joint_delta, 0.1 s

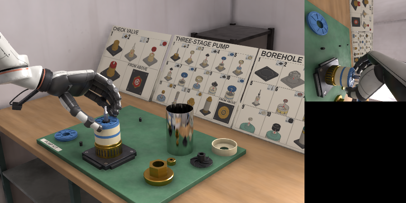R joints -39 7 131 -105 58 56, 562 134 144, 32 -67 -67, 93 36 8, 67, tips 21 20 177, 30 112 178, 6 104 177, -18 102 173, -39 106 155. Torso joints 484. Base. Camera -61 -712 594, 65 67 -36, 71 -71 -4

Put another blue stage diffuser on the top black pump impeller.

R500500500500500501499t500499500i501500500m500501501r500501500l500501500 B500500500
